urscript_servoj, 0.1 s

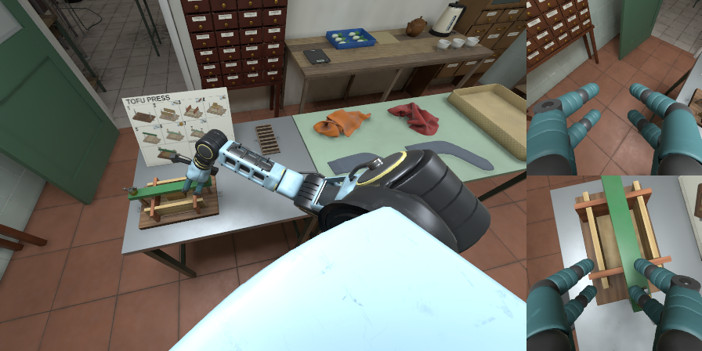R joints 21 17 -24 89 37 -75 65, 549 -118 165, 33 37 -87, 74 -67 0, 45, tips 19 -31 131, 19 30 131, -19 26 130, -19 -30 131. L joints -10 44 32 127 44 -76 103, 489 451 399, 78 11 -62, 14 -99 0, 34, tips 19 25 131, 19 -25 131, -19 -25 131, -19 25 131. Torso joints 869. Base. Head -42 55. Camera 105 -47 758, 42 -38 -82, -67 -74 0
servoj([0.3731, 0.3018, -0.4139, 1.5528, 0.6411, -1.3043, 1.1295]) # right
rq_move(153) # right
set_thumb([0.019, -0.031, 0.131]) # right
set_index([0.019, 0.030, 0.131]) # right
set_middle([-0.019, 0.026, 0.130]) # right
set_ring([-0.019, -0.030, 0.131]) # right
servoj([-0.1758, 0.7620, 0.5534, 2.2138, 0.7598, -1.3222, 1.8030]) # left
rq_move(178) # left
set_thumb([0.019, 0.025, 0.131]) # left
set_index([0.019, -0.025, 0.131]) # left
set_middle([-0.019, -0.025, 0.131]) # left
set_ring([-0.019, 0.025, 0.131]) # left
set_torso([0.869])
set_base([0.000, 0.000, 0.0000])
set_head([-0.7375, 0.9647])

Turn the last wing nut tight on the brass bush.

servoj([0.4297, 0.3065, -0.3923, 1.4558, 0.6817, -1.2882, 1.0607]) # right
rq_move(152) # right
set_ring([-0.019, -0.031, 0.131]) # right
servoj([-0.1745, 0.7628, 0.5516, 2.2141, 0.7593, -1.3225, 1.8043]) # left
set_index([0.019, -0.026, 0.131]) # left
set_middle([-0.019, -0.026, 0.131]) # left
set_ring([-0.019, 0.026, 0.131]) # left
set_head([-0.7357, 0.9646])
